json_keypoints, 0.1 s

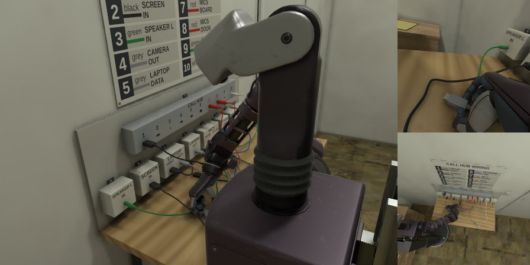R 342 -286 861, -37 25 -89, 57 82 0, 5, tips 15 26 90, 16 51 92, 5 36 58, -8 34 52, -17 33 47. Base. Camera -37 300 1422, 51 -77 -40, -84 -53 -5
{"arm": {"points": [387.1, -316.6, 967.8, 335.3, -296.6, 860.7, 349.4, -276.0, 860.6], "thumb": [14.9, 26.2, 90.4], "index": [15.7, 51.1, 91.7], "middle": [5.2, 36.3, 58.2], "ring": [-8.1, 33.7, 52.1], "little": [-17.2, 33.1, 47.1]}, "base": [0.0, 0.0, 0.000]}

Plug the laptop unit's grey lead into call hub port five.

{"arm": {"points": [387.5, -316.6, 995.3, 337.1, -294.5, 888.2, 348.4, -278.1, 888.1], "thumb": [15.9, 37.1, 85.3], "index": [17.7, 39.1, 85.7], "middle": [5.2, 36.3, 56.1], "ring": [-8.1, 33.7, 50.1], "little": [-17.2, 33.1, 45.1]}, "base": [-0.1, 0.0, 0.000]}
